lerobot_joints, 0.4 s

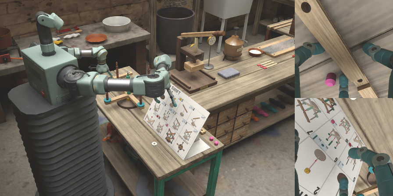R joints 99 57 -103 102 -117 101 88, 484 -336 989, 0 0 -100, -26 97 0, 95, tips 0 -87 145, 15 9 147, -54 31 147. L joints 53 43 -61 70 -146 99 74, 546 363 780, 0 0 -100, 14 99 0, 72, tips 0 44 147, 38 -22 147, -38 -22 147. Torso joints 403. Base. Camera -501 -1344 1959, 54 62 -56, 75 -66 -1
{"right_j1.pos": 99.5, "right_j2.pos": 57.1, "right_j3.pos": -103.4, "right_j4.pos": 102.3, "right_j5.pos": -117.4, "right_j6.pos": 100.7, "right_j7.pos": 88.3, "right_grip.pos": 67, "right_thumb_x.pos": 0.0, "right_thumb_y.pos": -87.5, "right_thumb_z.pos": 145.4, "right_index_x.pos": 15.3, "right_index_y.pos": 8.7, "right_index_z.pos": 146.6, "right_middle_x.pos": -53.8, "right_middle_y.pos": 30.5, "right_middle_z.pos": 147.1, "left_j1.pos": 53.1, "left_j2.pos": 42.5, "left_j3.pos": -61.5, "left_j4.pos": 70.5, "left_j5.pos": -146.1, "left_j6.pos": 99.4, "left_j7.pos": 74.1, "left_grip.pos": 51, "left_thumb_x.pos": 0.0, "left_thumb_y.pos": 44.2, "left_thumb_z.pos": 146.9, "left_index_x.pos": 38.2, "left_index_y.pos": -21.9, "left_index_z.pos": 146.6, "left_middle_x.pos": -37.7, "left_middle_y.pos": -22.0, "left_middle_z.pos": 146.6, "t1.pos": 402.7, "forward.pos": 0.0, "left.pos": 0.0, "turn_left.pos": 0.0}

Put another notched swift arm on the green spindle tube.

{"right_j1.pos": 99.5, "right_j2.pos": 57.2, "right_j3.pos": -103.4, "right_j4.pos": 102.3, "right_j5.pos": -117.4, "right_j6.pos": 100.7, "right_j7.pos": 88.3, "right_grip.pos": 66, "right_thumb_x.pos": 0.0, "right_thumb_y.pos": -86.7, "right_thumb_z.pos": 145.1, "right_index_x.pos": 15.8, "right_index_y.pos": 9.3, "right_index_z.pos": 145.8, "right_middle_x.pos": -53.5, "right_middle_y.pos": 31.1, "right_middle_z.pos": 147.4, "left_j1.pos": 52.9, "left_j2.pos": 42.4, "left_j3.pos": -61.4, "left_j4.pos": 70.3, "left_j5.pos": -146.1, "left_j6.pos": 99.1, "left_j7.pos": 74.2, "left_grip.pos": 49, "left_thumb_x.pos": 0.0, "left_thumb_y.pos": 35.1, "left_thumb_z.pos": 146.9, "left_index_x.pos": 38.8, "left_index_y.pos": -21.9, "left_index_z.pos": 146.8, "left_middle_x.pos": -38.0, "left_middle_y.pos": -22.3, "left_middle_z.pos": 146.6, "t1.pos": 402.7, "forward.pos": -0.1, "left.pos": 0.1, "turn_left.pos": 0.0}
